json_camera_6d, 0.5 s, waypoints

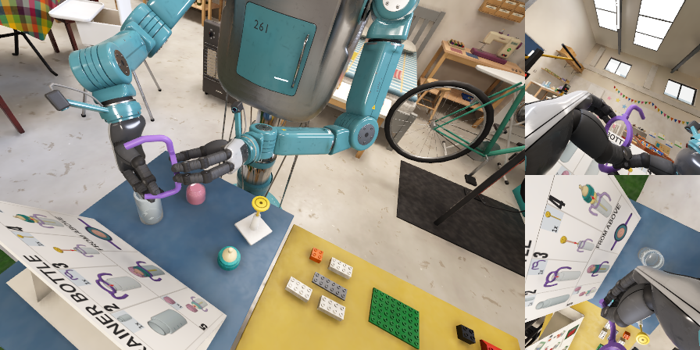R -199 30 445, 62 77 -17, -42 50 76, 3, tips 15 36 124, 21 56 126, 4 53 125. L -141 -19 416, -92 21 -34, -39 -33 86, 57, tips 15 -11 125, 21 -83 126, 4 -83 126. Base. Camera 613, 19 -68 -71
{"right": {"position": [-0.199, 0.030, 0.445], "rotation": [-0.666, 0.401, -0.629, -0.416, 0.501, 0.759], "gripper": 0.003, "thumb": [0.015, 0.036, 0.124], "index": [0.021, 0.056, 0.126], "middle": [0.004, 0.053, 0.125]}, "left": {"position": [-0.141, -0.019, 0.416], "rotation": [-0.064, -0.920, -0.386, -0.393, -0.332, 0.858], "gripper": 0.057, "thumb": [0.015, -0.011, 0.125], "index": [0.021, -0.083, 0.126], "middle": [0.004, -0.083, 0.126]}, "base": [0.000, 0.000, 0.000]}

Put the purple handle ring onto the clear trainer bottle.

{"right": {"position": [-0.199, 0.030, 0.445], "rotation": [-0.666, 0.401, -0.629, -0.416, 0.501, 0.759], "gripper": 0.006, "thumb": [0.015, 0.035, 0.124], "index": [0.021, 0.057, 0.126], "middle": [0.004, 0.055, 0.125]}, "left": {"position": [-0.141, -0.019, 0.416], "rotation": [-0.065, -0.923, -0.378, -0.394, -0.324, 0.860], "gripper": 0.041, "thumb": [0.016, -0.025, 0.124], "index": [0.021, -0.075, 0.126], "middle": [0.004, -0.077, 0.125]}, "base": [0.000, 0.000, 0.000]}
